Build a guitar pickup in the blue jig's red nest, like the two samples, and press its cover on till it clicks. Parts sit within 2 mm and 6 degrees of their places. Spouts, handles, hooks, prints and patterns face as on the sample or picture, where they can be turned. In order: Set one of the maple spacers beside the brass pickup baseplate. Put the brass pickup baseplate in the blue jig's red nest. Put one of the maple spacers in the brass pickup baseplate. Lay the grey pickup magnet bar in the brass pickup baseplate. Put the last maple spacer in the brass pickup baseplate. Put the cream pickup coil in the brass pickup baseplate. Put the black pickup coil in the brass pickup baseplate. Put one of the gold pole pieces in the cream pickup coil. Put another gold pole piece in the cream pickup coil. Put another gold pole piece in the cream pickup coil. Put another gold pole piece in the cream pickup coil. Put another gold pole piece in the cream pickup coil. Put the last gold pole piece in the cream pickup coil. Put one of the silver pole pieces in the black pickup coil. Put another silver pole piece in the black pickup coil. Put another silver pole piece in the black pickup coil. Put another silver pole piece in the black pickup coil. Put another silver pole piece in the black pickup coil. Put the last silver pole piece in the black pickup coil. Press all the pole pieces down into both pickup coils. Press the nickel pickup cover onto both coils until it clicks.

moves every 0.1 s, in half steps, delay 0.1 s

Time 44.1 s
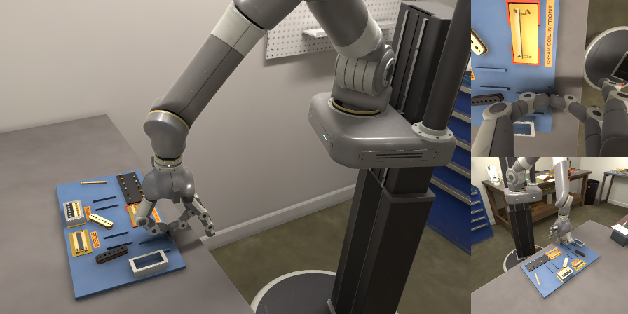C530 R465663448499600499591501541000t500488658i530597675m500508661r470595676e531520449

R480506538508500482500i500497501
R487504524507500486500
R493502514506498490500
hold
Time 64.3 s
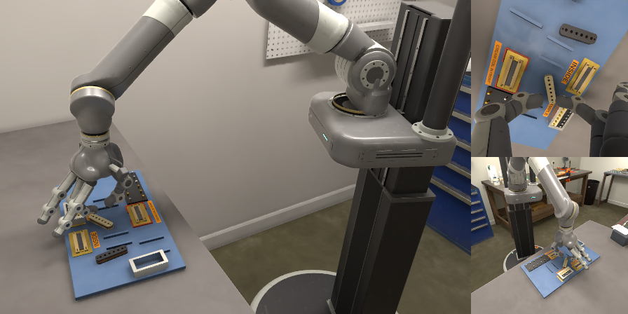C530 R426657454496600495440494420020t500477658i530622659m500520660r470624657e500530493

R495518497500476500500
R498512499500490502500
hold
hold
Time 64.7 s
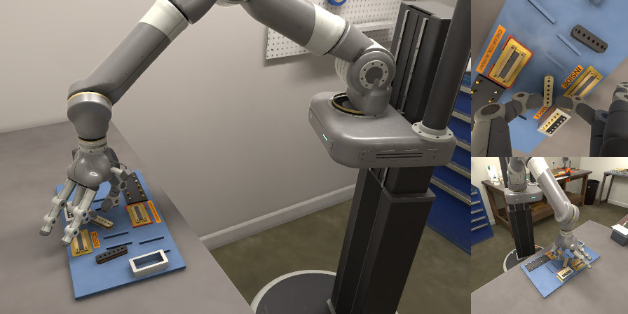C530 R425660454496600494449493414020t500477658i530622659m500520660r470624657e498532494

hold
R500508502
R500516502
R500518500
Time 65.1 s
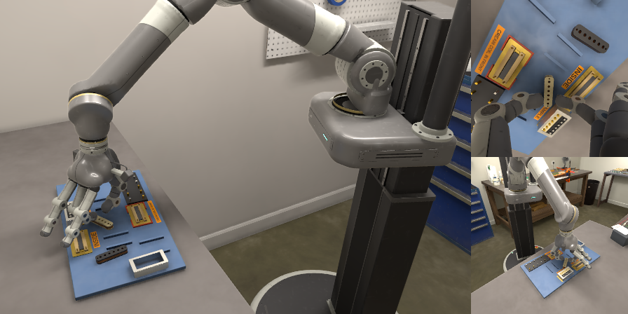C530 R425662454496600494449493414020t500477658i530622659m500520660r470624657e498533494

R500514500
R500510500
R500508500
hold
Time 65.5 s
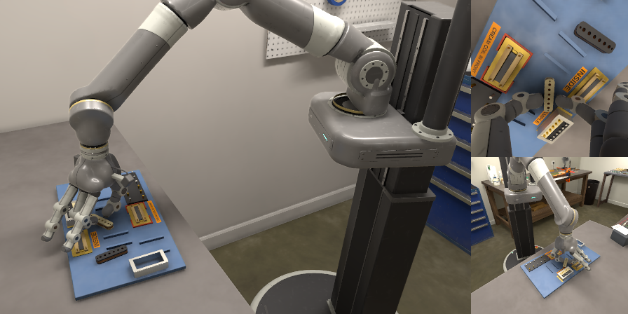C530 R425664454496600494449493414020t500477658i530622659m500520660r470624657e497535494

hold
hold
Rt500504500i500502498m500496500
Rt500505500m500495500
Rm500495500
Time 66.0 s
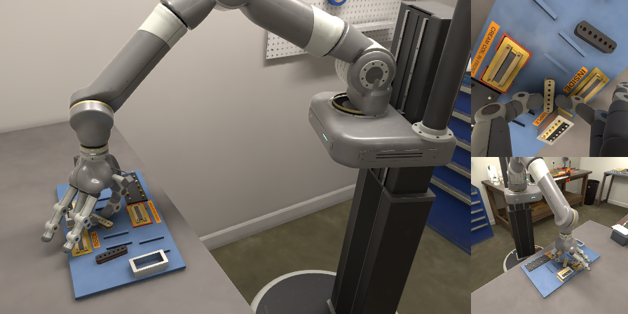C530 R425664454496600494449493414015t500480658i530622660m500518660r470624657e497535494

Rt500504500i500503497m500495500
Rt500503500m500495500
Rt500499499m500499499
Rt500501498i500502499m500496497r500497503
Ri500497502m500495497r500493506
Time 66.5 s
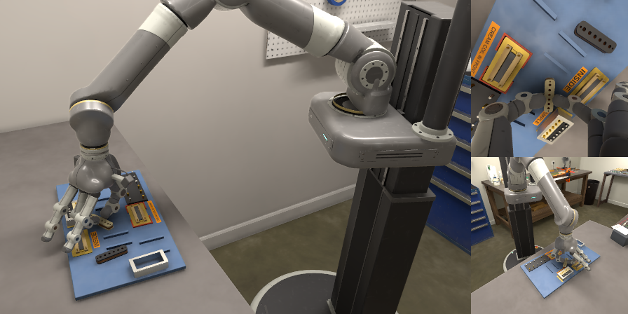C530 R425664454496600494449493414010t500481658i530621660m500515661r470624657e497535494

Rt500503499i500494505r500493506
R500494500i500492506m500495498r500492506
R500486500i500492506r500492506
R500476500i500494504r500492506
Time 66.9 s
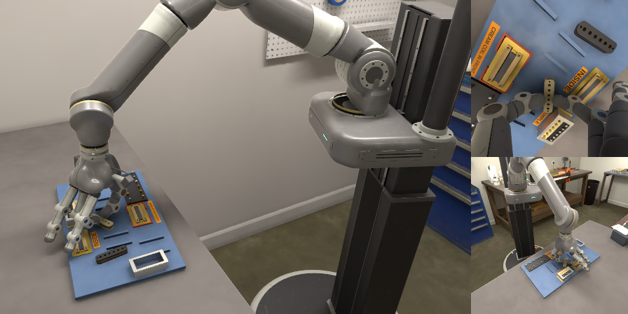C530 R425664454496600494449493414010t500481658i530614665m500515660r470616664e497534494

R500470500i500493504r500492505
R502472501500508498500t500504498i500494504r500492505
R505480503500518498500i500494504r500494504
R507486503500534500500i500495503r500494503
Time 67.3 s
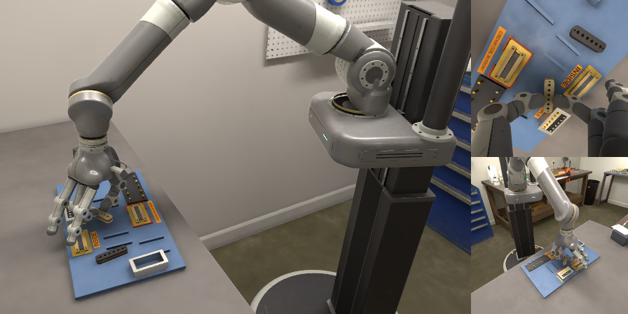C530 R425658454497600494445493417010t500481658i530607670m500515660r470606671e499530494

R511488504500550500500i500497501r500496502
R515492505500564500500
R516494507500570500500i500498501r500499501
R518498508500572500500
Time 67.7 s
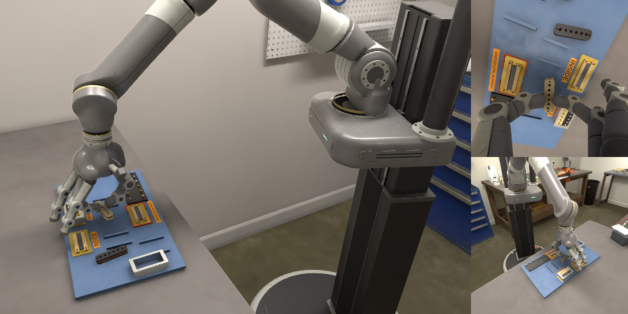C530 R428656455494600496416493446010t500481658i530603672m500515660r470601673e503526489

R516498507500574500500
R516500507500574500500
R516500507500574500500
R516498507502574500500
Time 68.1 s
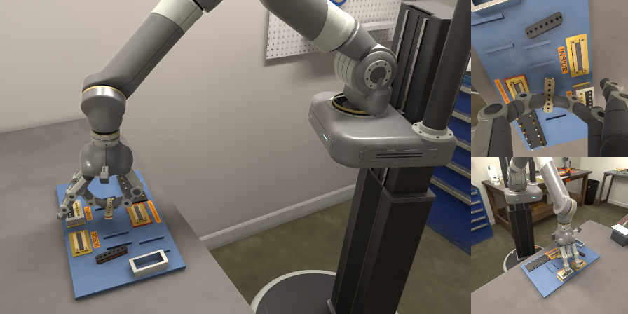C530 R431656457493600500400493500010t500481658i530601674m500515660r470601674e507522482

R516500507502574500500
R516500507500574500500
R516500507500574500500
R516500507500574500500
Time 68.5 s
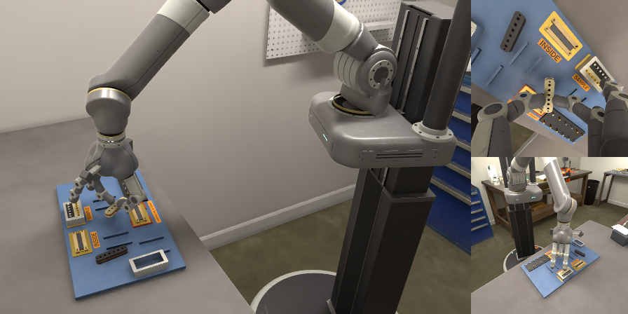C530 R435656458494600504416493554010t500481658i530601674m500515660r470601674e511521474

R516500507500574500500
R516500507500574500500
R516500507500574500500
R516500507502572500500
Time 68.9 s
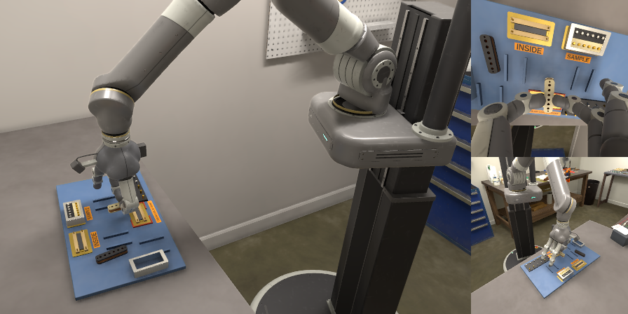C530 R438656460497600506460493591010t500481658i530601674m500515660r470600674e514522468

R514500507502572500500e508504480
R516500507500574500500e508502484
R516500508500574500500
R516500508500574500500
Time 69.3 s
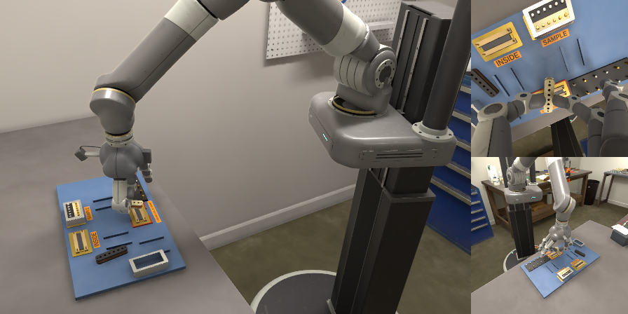C530 R442656462501600507516493599010t500481658i530601674m500515660r470600674e516522463

R514500507500574500500
R514500507500574500500
R514502509500572500500
R514504507500566500500
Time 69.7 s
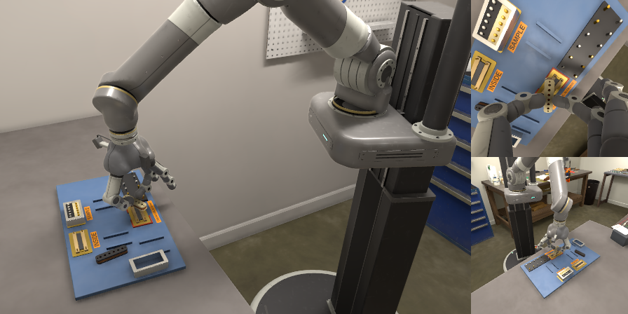C530 R445656463504600505567493574010t500481658i530601674m500515660r470600674e518524458

R514506505500556500500
R508508506502538500500
R505510503501522498500
R502514501500510500500
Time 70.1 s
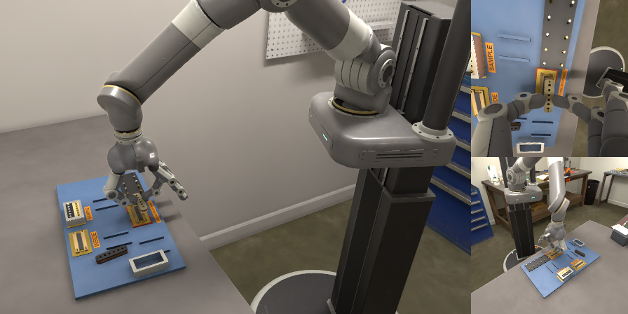C530 R448657464506600504589493544010t500481658i530601674m500515660r470600674e519526455

R500516502
R500510502500500500500
R500502500
hold
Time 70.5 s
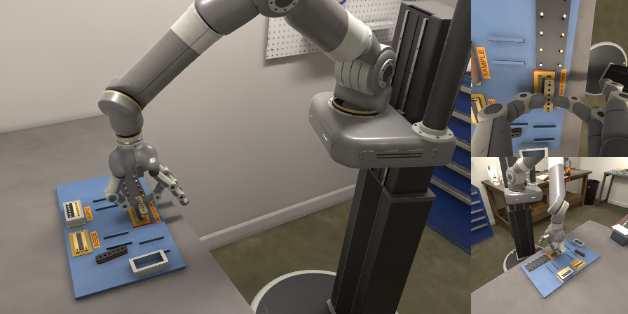C530 R448660464506600503591493542010t500481658i530601674m500515660r470600674e518527455

hold
R500504500498502500500
R500508502496502501500
R502508501
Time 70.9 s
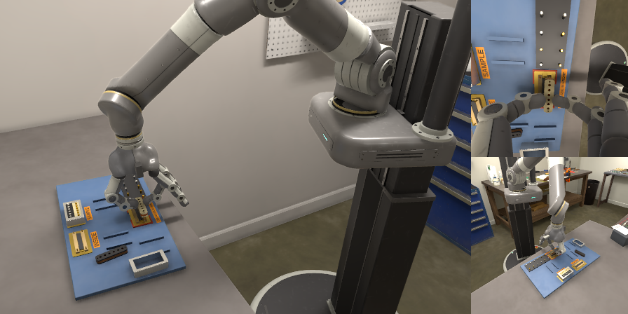C530 R448661465506600502591494541010t500481658i530601674m500515660r470600674e518527456

R502506500
R500508498
R500508500
R500504500
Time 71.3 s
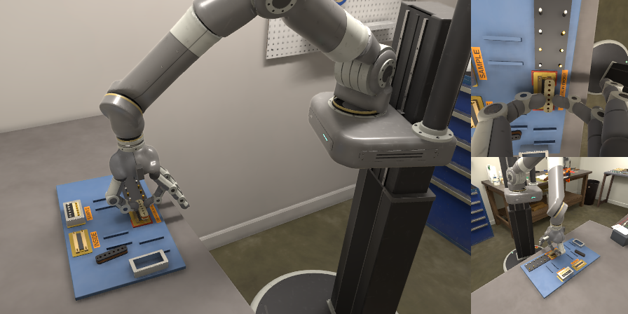C530 R448662464506600502591494541010t500481658i530601674m500515660r470600674e517528456

hold
R500500500
hold
Rt500502499i500499500m500496498r500500499
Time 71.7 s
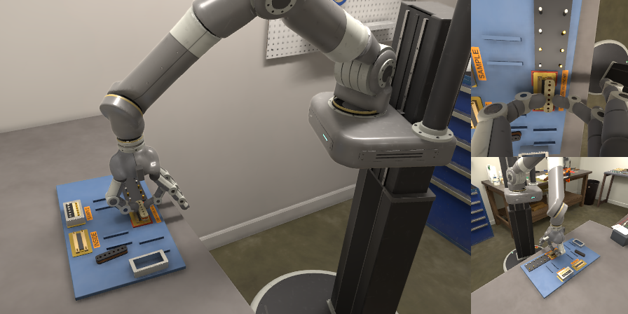C530 R448663464506600502591494541010t500481658i530601674m500515660r470600674e517528456

Rt500501499i500499500m500499499r500500499
R500498500t500499500i500501500m500501500r500501500
Rt500497500i500501500m500502500r500501500
R500496500t500496500m500504500
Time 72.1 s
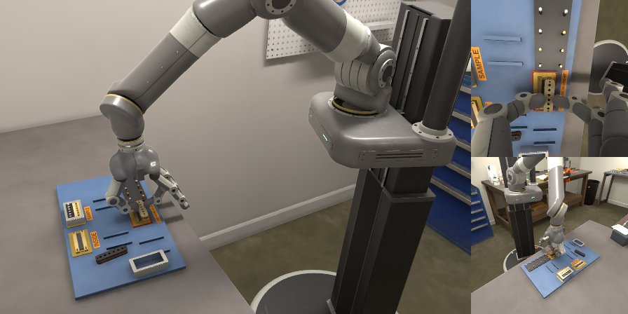C530 R448662464506600502591494541012t500481658i530601674m500515660r470601674e517527456

R500492500t500496500i500510494m500506500r500510494
R500484500i500515490m500504500r500516490
R500476500t500499500i500515490r500516489
R500474500500498500500i500514490r500512491
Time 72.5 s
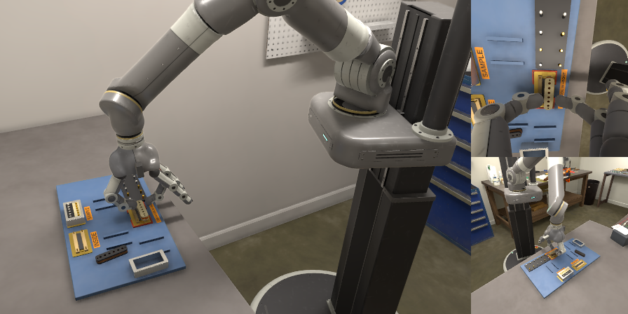C530 R448659464506600502591494541020t500477658i530614665m500520660r470615665e519526456

R499482494500492500500i500509492r500509493
R497490486500482500500i500506495
R494494473500466500500r500503497
R489496462500450500500
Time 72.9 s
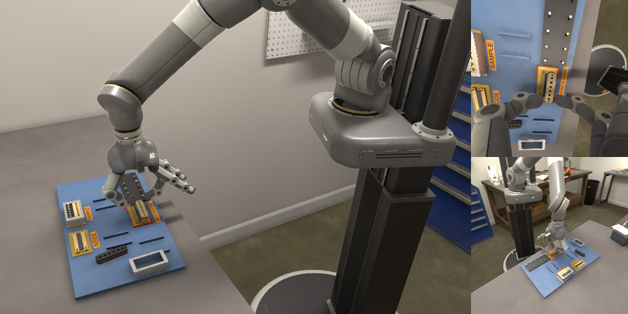C530 R447656461505600502584494554020t500477658i530624657m500521660r470622659e520524456

R487496452502436500500r500503497
R485498446502428500500r500504496
R487500444500424500500
R485500444500424500500i500500499
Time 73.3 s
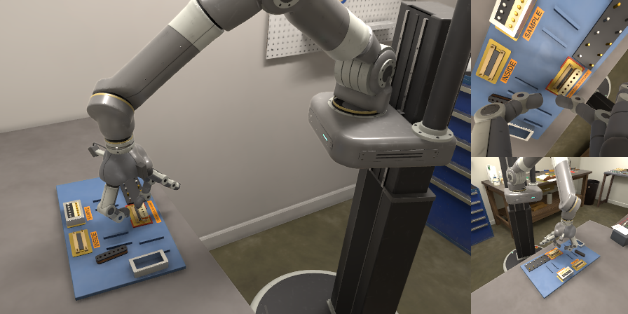C530 R444656450504600506544493590020t500477658i530624657m500521660r470622659e519526455

R485500444500426500500
R487500444498426500500i500501499
R487502444498424500500
R485504446500426502500
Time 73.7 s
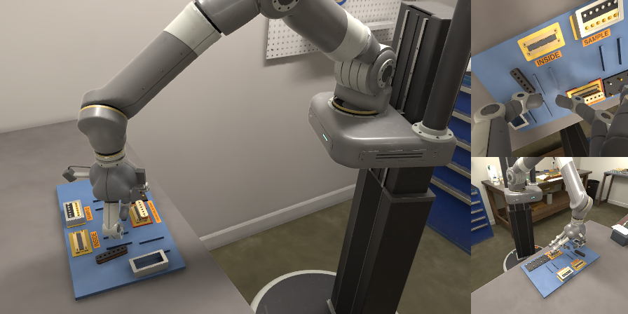C530 R441656437500600507487493599020t500477658i530625656m500521660r470622659e517528455

R486508450500434502500
R490510455498444500500
R493516471498460500500
R494518485500476500500
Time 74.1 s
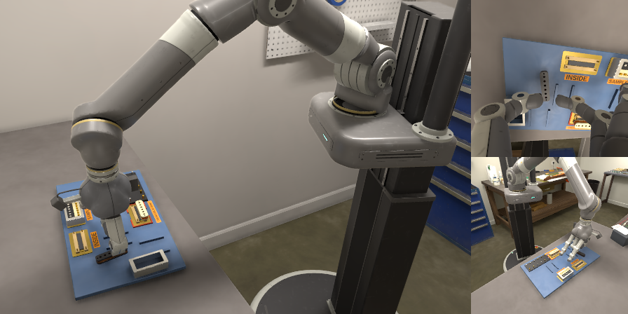C530 R439658428497600506446493584020t500477658i530625657m500521660r470622659e515532455

R496512493500490500500
hold
hold
hold
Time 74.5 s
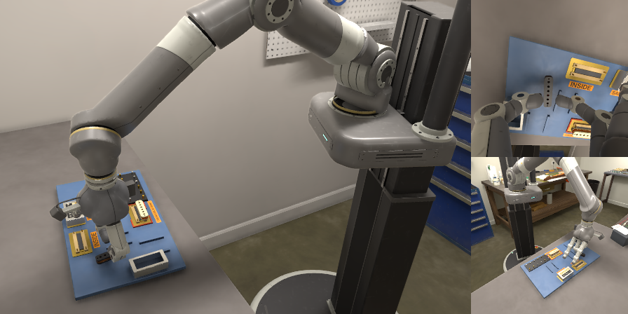C530 R438660427497600506443493582020t500477658i530625657m500521660r470622659e514533454

hold
R502508500
R502516500
R502518500
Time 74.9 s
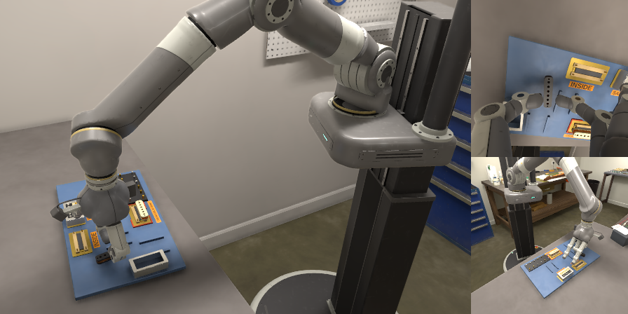C530 R438662427497600506443493582020t500477658i530625657m500521660r470622659e514534454

R500516500
R500512500
R500508500
hold
